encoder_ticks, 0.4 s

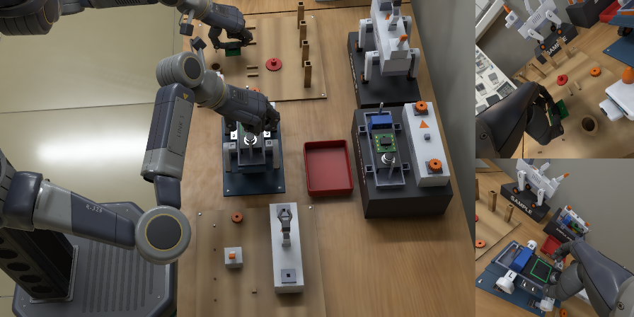R joints 7 74 -75 90 36 -94 73, 519 40 138, 2 0 -100, 100 0 2, 57, tips 15 11 124, 23 82 125, 7 83 125, -10 40 66, -21 39 60. L joints 87 52 -86 103 45 -61 13, 483 358 32, 6 0 -100, -100 0 -6, 9, tips 18 -30 107, 18 -63 108, 7 -45 62, -10 -43 56, -22 -42 51. Torso joints 518. Base. Camera 544 -688 1181, -4 53 -85, 100 -3 -7
2128,2895,1191,3074,2461,974,2875,57,15,11,124,23,82,125,7,83,125,-10,40,66,-21,39,60,3037,2640,1064,3223,2557,1350,2197,9,18,-30,107,18,-63,108,7,-45,62,-10,-43,56,-22,-42,51,518,0,0,2048

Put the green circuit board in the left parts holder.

2128,2895,1192,3074,2461,976,2874,57,15,11,124,23,83,125,7,83,125,-10,40,66,-21,39,60,3058,2601,1029,3191,2527,1396,2169,0,18,-33,105,19,-58,106,7,-45,62,-10,-43,55,-22,-42,51,518,0,0,2048
